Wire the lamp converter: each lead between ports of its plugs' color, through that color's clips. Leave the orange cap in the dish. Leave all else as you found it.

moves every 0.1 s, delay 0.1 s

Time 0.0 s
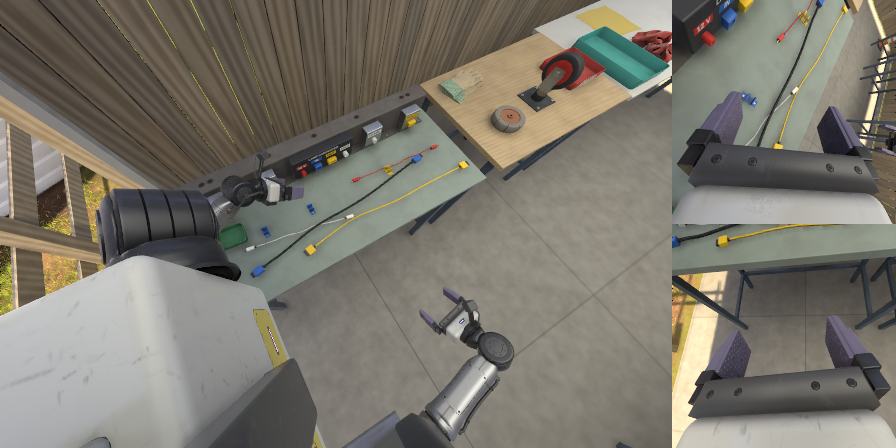C569 R575684257449555566579499561094e536654174 L465664347568561541572457445094e389640260 E562569

hold
B500500502
B499500506
B497500512
B496500518
B495500525
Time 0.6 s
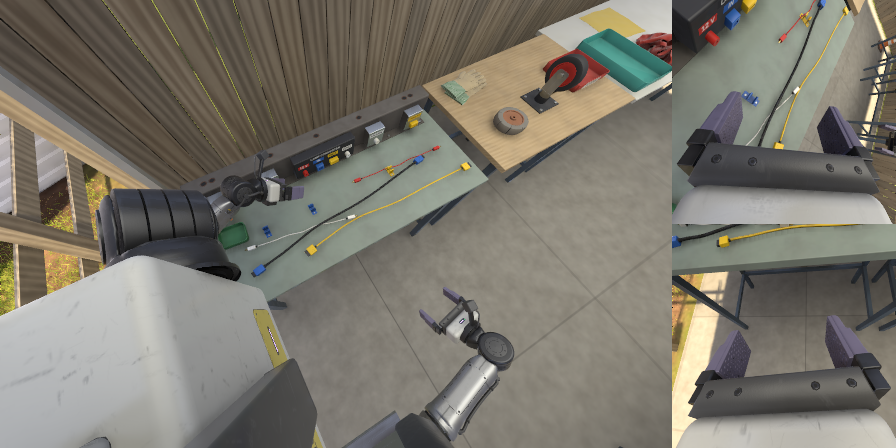C569 R575684257449555566579499561094e536654175 L465664348568561541572457445094e389640259 E562569

B494500531
B492500537
B490500542
B489501548
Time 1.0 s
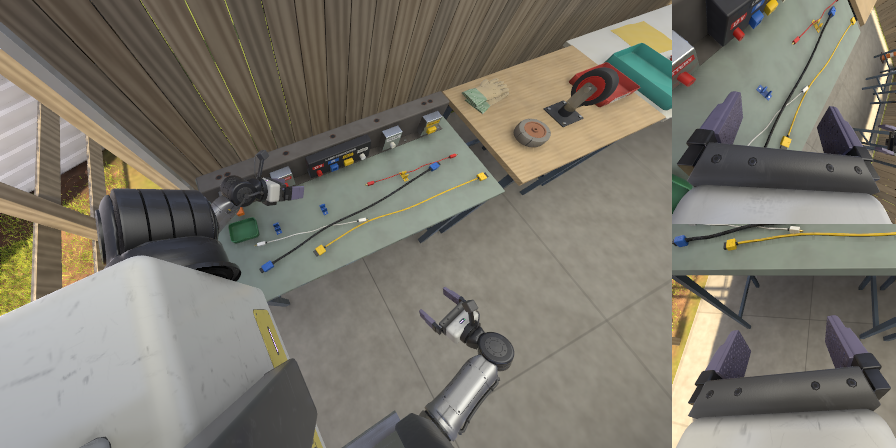C569 R575684258449555566579499561094e536654174 L465664347568561541572457445094e389640260 E562569

B487502553
B486502558
B484503562
B482504567
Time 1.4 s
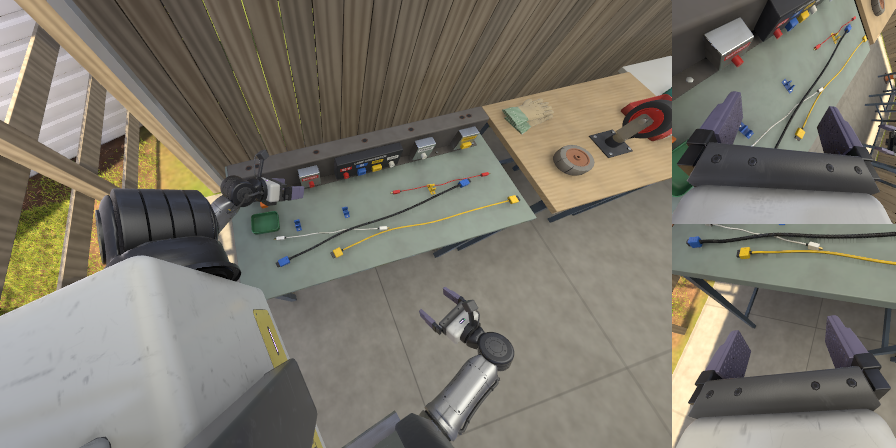C569 R575684257449555566579499561094e536654174 L465664347568561541572457445094e389640260 E562569

B481506571
B480507575
B478508578
B477510581
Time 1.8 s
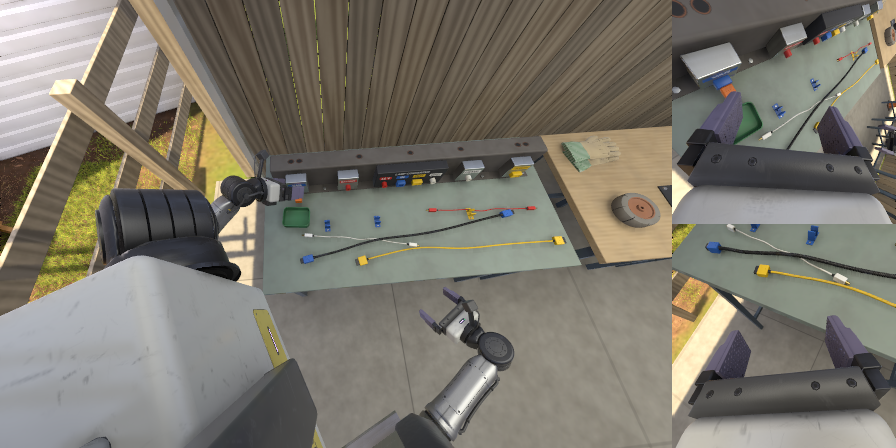C569 R575684258449555566579499561094e536654176 L465664348568561541572457445094e387640258 E562569

B477513584
B477515586
B477516588
B477518589
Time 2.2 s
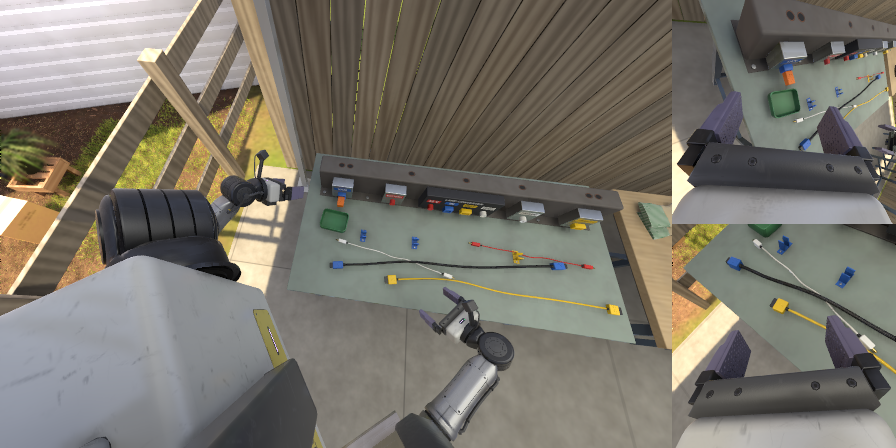C569 R575684258449555566579499561094e536654177 L465664348568561541572457445094e386640258 E562569

B478520589
B479522590
B480523590
B482524590
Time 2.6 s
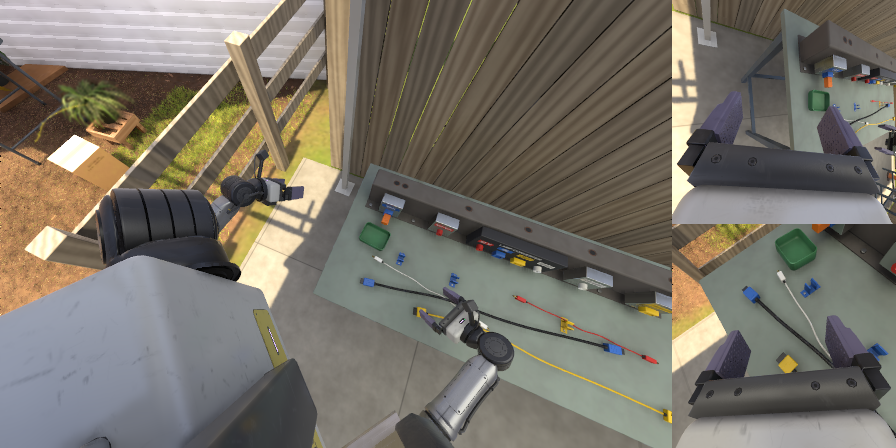C569 R575684258449555566579499561094e536654177 L465664348568561541572457445094e386640258 E562569

B485525589
B487524586
B488524584
B490524583
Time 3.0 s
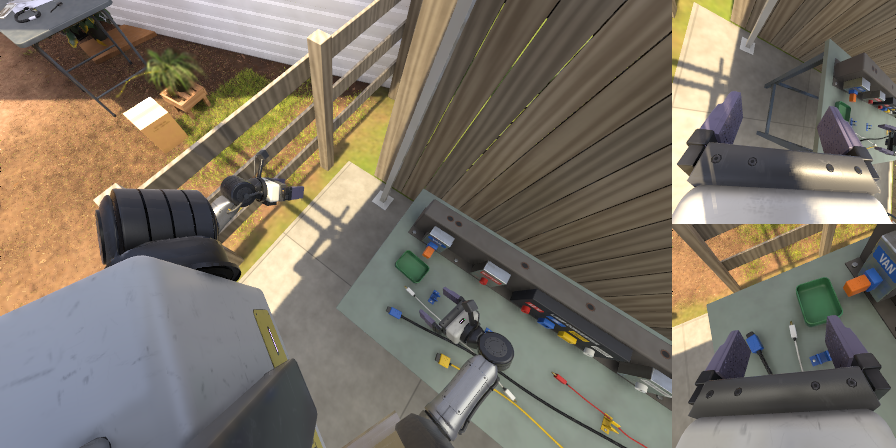C569 R575684258449555566579499561094e536654177 L465664348568561541572457445094e387640259 E562569

B492524580
B494522577
B496521574
B497519570
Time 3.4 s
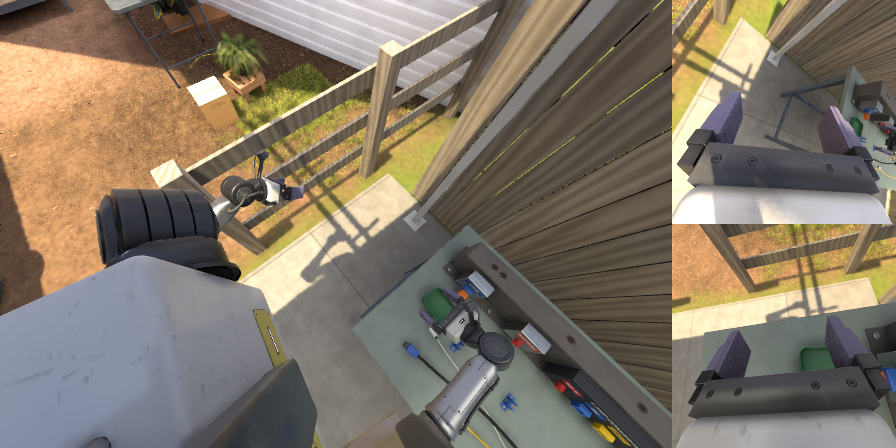C569 R575684258449555566579499561094e537654177 L465664348568561541572457445094e387640259 E562569

B498518566
B500516560
B500514556
B500513551
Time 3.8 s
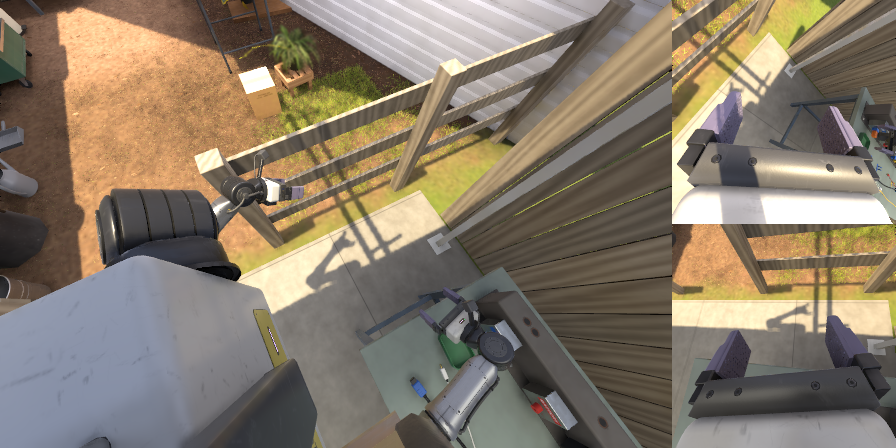C569 R575684258449555566579499561094e537654176 L465664348568561541572457445094e388640259 E562569

B501511546
B502509540
B501508534
B501506528
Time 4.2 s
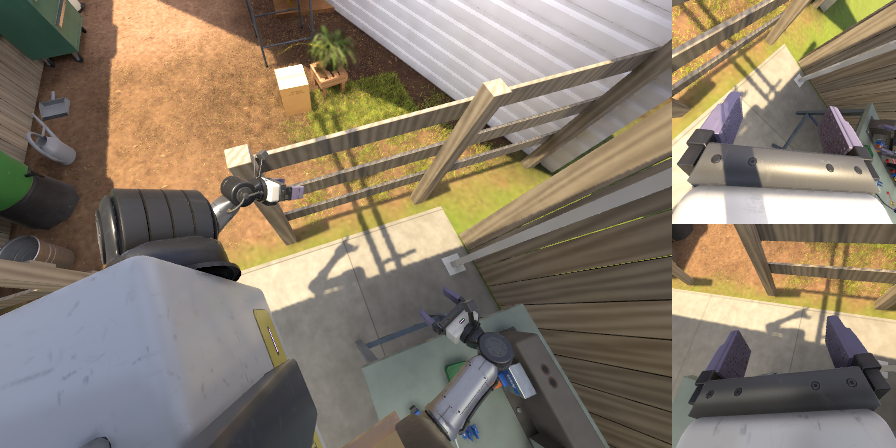C569 R575684258449555566579499561094e536654174 L465664348568561541572457445094e389640260 E562569

B501505522
B501503516
B500502510
hold
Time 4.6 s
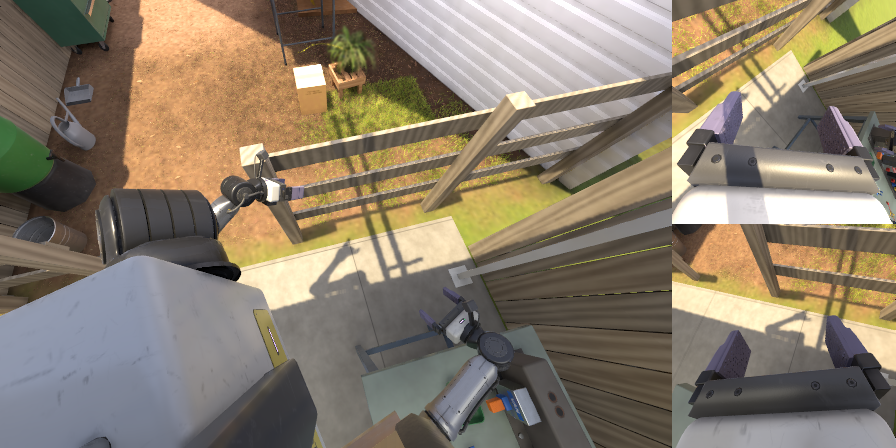C569 R575684258449555566579499561094e536654174 L465664348568561541572457445094e389640260 E562569

hold
hold
hold
hold
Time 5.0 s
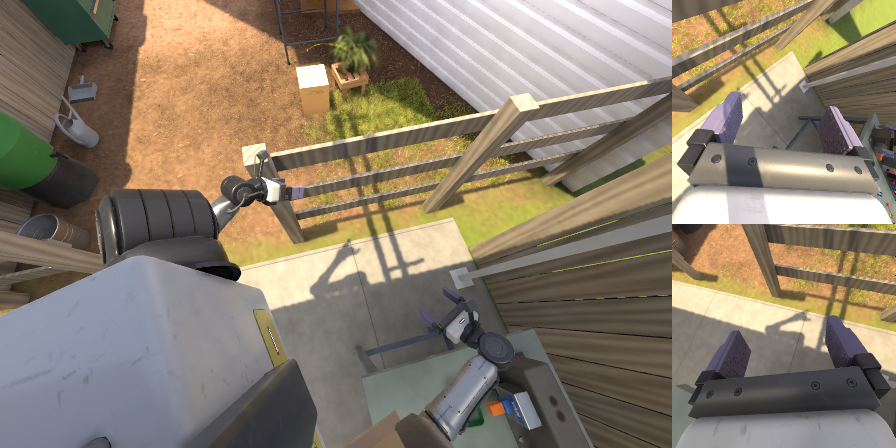C569 R575684257449555566579499561094e536654174 L465664347568561541572457445094e389640260 E562569

E498500
E487500
E466500
E438500
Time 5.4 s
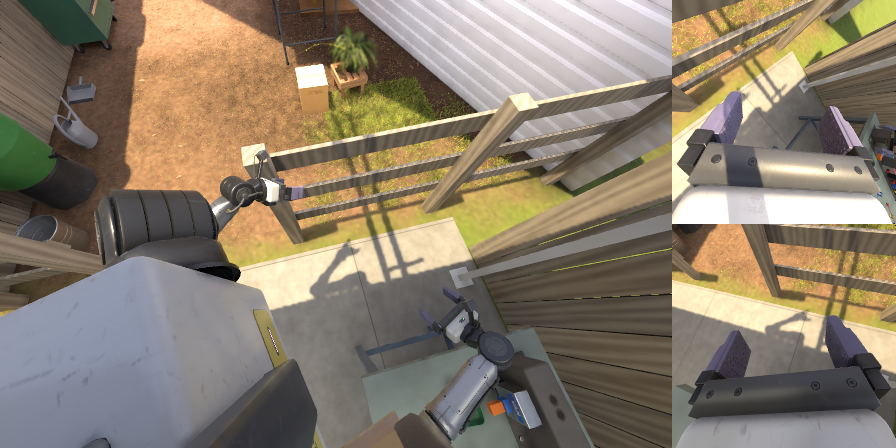C569 R574684259448555565578499563094e538654175 L462664347567561542573457447094e389640257 E560569

E409500
E383500
E360500
E342500
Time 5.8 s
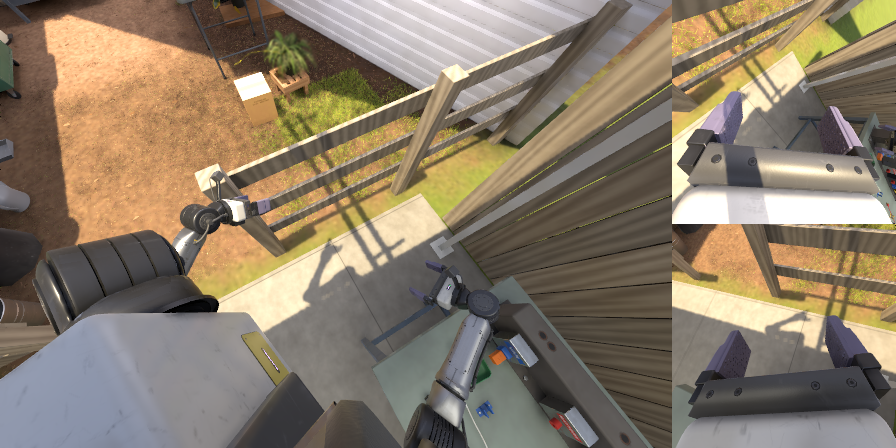C569 R561684285427555541549499587094e558654193 L424664325546561564588457478094e389640215 E539569

E329500
E322500
E321500
E326500
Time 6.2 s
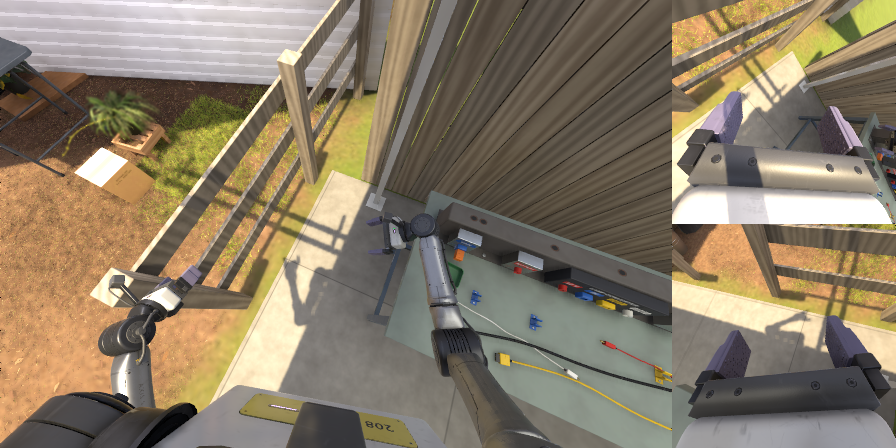C569 R515684313418555484480499598094e572654242 L385664255493561579581457540094e430640148 E498569

E338500
E356500
E379500
E405500
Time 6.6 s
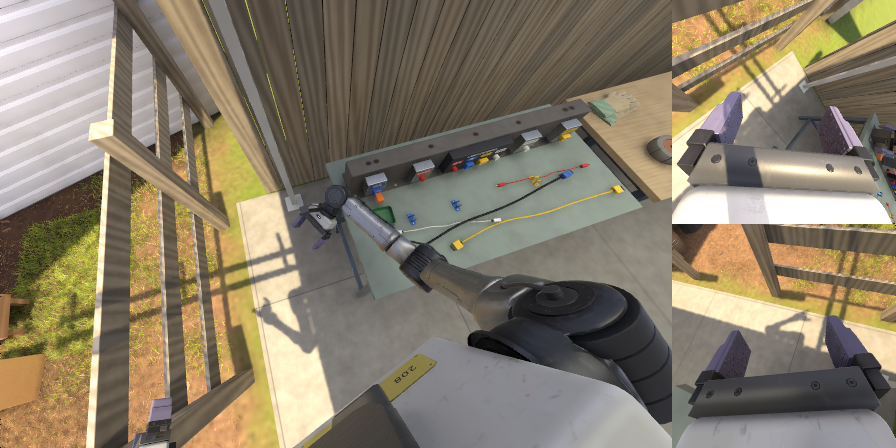C569 R460684304450555433420499560094e551654289 L403664173442561554533457584094e508640124 E456569

E435500
hold
hold
hold
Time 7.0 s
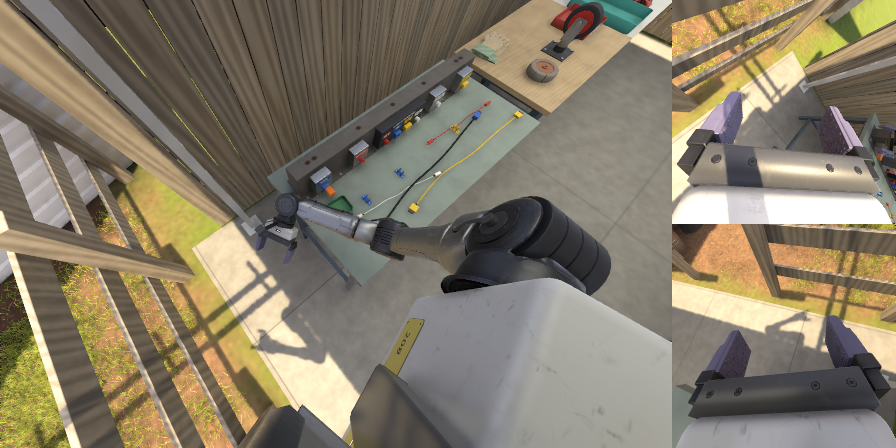C569 R446684293466555424409499540094e538654299 L420664154432561540514457589094e532640129 E443569

hold
hold
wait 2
B501502500
B503512500
